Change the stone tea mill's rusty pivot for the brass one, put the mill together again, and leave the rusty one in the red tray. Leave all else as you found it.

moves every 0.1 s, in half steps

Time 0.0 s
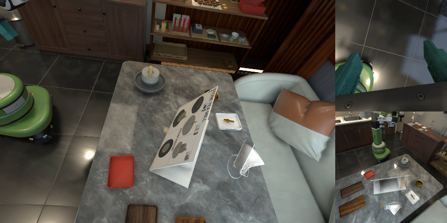C551 R325638457547587487540466415094e376570484

hold
B502497500
B506490500
B512481500
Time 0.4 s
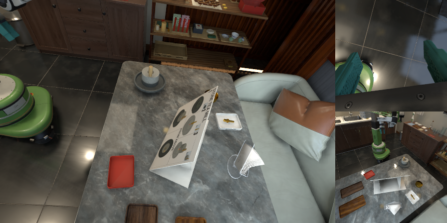C551 R328638455547587487540466415094e378570483

B518472500
B523464500
B527457500
B531452500
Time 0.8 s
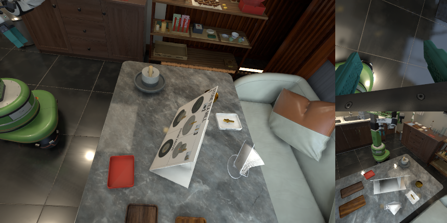C551 R345638443547587487540466415094e393570472

B533448500
B534446500
B534447500
B533449500
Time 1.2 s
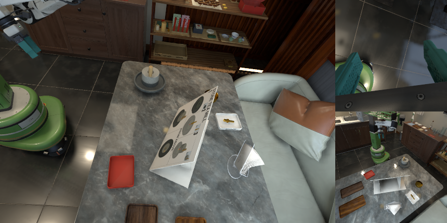C551 R368638427547587487540466415094e416570456

B530452499
B526458499
B522465500
B517473500
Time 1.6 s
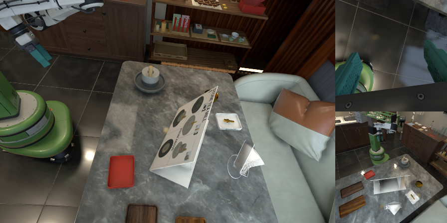C551 R385638415547587487540466415094e434571443

B511483500
B505493500
hold
hold
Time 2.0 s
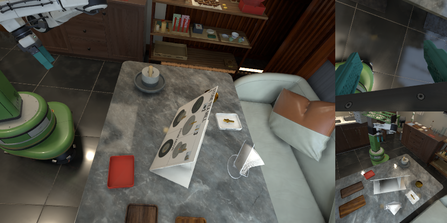C551 R388638413547587487540466415094e439571440

hold
R512500507497496503500
R527502513492490508500
R549506526485482515500
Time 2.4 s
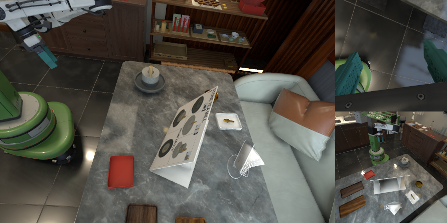C551 R392638415544589486546464418094e442573446

R568508535481472520460
R587510544477462523460
R597512548475456524460
R599516549475448522500e488590709
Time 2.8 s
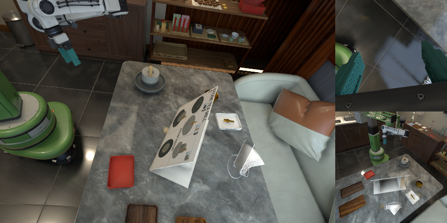C551 R411641424533593481573463442083e452592485

R597518548476444519462e457560687
R594520544479442514500e452556647
R590520539478440510500e454558609
R585520534477440508500e456554581
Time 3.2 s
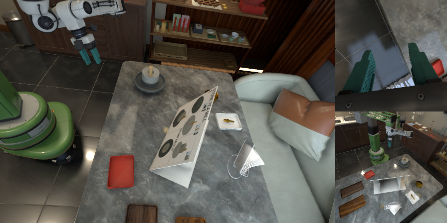C551 R431645433531593479593465486050e443606518

R580518534478440504500
R578520532478438502500
R577520530477438498500
R577520528476440496500
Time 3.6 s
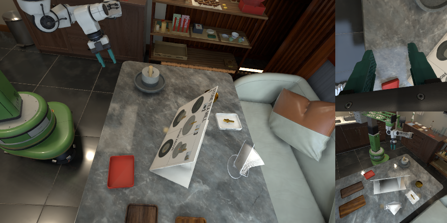C551 R448649440540590480589468534050e435616531

R574520527476440496500
R574520525474440495500
R574520525475440493500e483536515
R574518527474442491500e484534511
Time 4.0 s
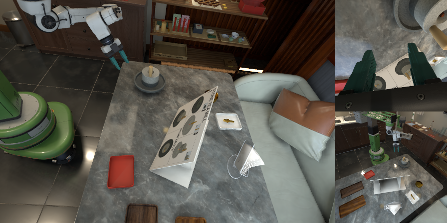C551 R464654446551584484563476574050e430625535

R574520525474442489500
R575522524473442487500
R575520524473444487500
R572518526475448486500
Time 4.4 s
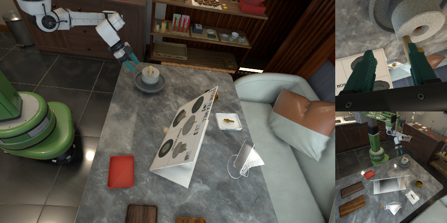C551 R480659452564577492525490596050e428635535

R562518522478452488500e501534487
R547514514483464490500
R531508508490478493500
R514502504495490495500
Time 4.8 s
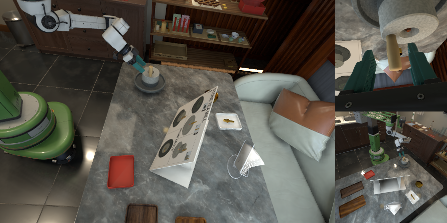C551 R490661455569572499501500600050e428641533

hold
R499498498
hold
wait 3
R499498498
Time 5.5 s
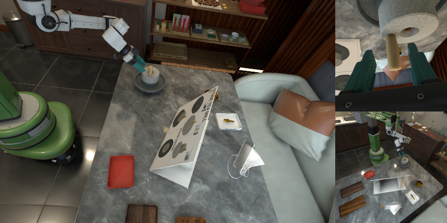C551 R490661455570572499501500600050e428642533

hold
hold
hold
R510504499
R523510500
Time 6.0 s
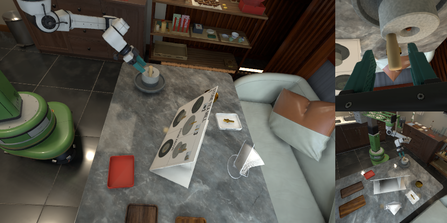C551 R490661455570572499501500600050e428642532

R537518500
R548522499
R549522499
R541518499500502500460e506500492
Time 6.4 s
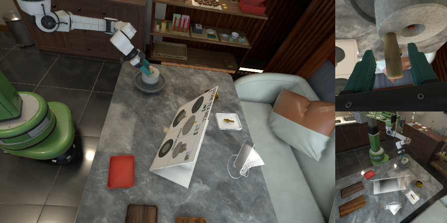C551 R500666455569572499501500600050e429644530

R529512500500502500460
R516508500500500500460
hold
R500500500500500500460
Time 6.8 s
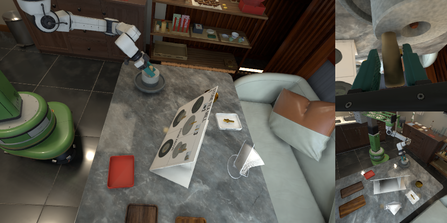C551 R504668455569572499501500600032e430644529

hold
hold
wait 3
R499498498502500499500
R499494498504500499500
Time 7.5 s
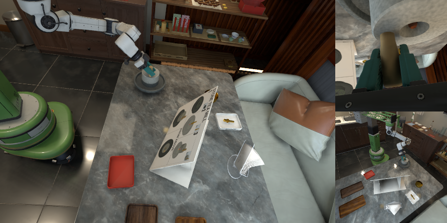C551 R504668455569572499501500600028e430644529

R500488500506500500500
R500478500508500500500
R500460500508500498500
R501446502508500498500
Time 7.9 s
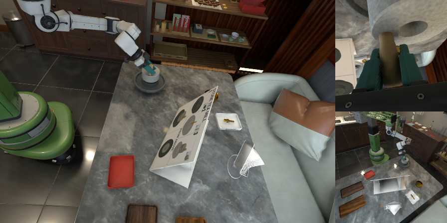C551 R504664455569572502501496600028e432641528

R502432506
R511430509e515454500
R529446521e507462504
R549468534e502476506
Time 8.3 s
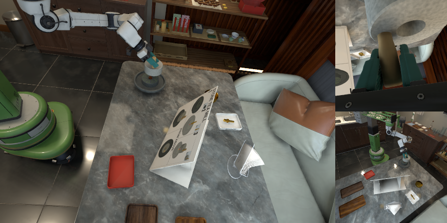C551 R509653458569572502501495600028e434634528

R564482544e498484509
R572490548e499492504
R575492552e502492499
R575492552e505488496
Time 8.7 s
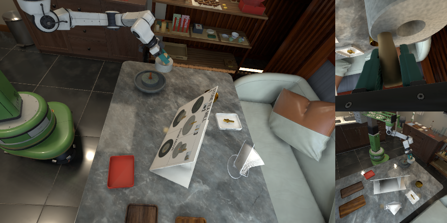C551 R525652468569572502501496600028e434633529

R575492552e509488493
R572494548e513486488
R564504542e513492486
R552516535e509502487
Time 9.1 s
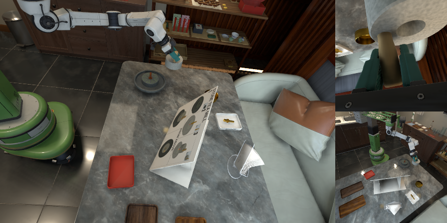C551 R541654478570572502501495600028e436631527

R532542524e504516491
R516562512e496528495
R505576503e494538493
R498580501e492540494
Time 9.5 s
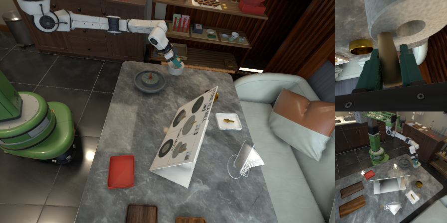C551 R544669481570572503501495600028e435638525

R495570497e492536494
R495556497e493528496
R498534499500500500500e495518497
R496520501e496512499
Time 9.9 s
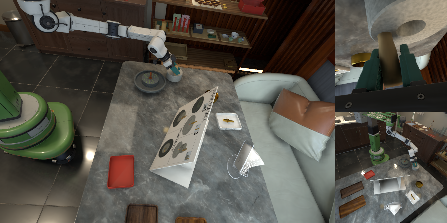C551 R544681481570572502501497600028e433645524

R496508501498500501500e498508499
R498504499496500501500e496506501
R498500499e498502501
R499506498496500499522e496504501
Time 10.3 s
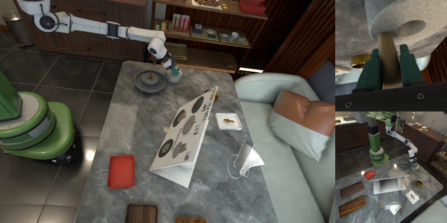C551 R544682480570572501501498600028e433647524

R499506498
hold
hold
hold
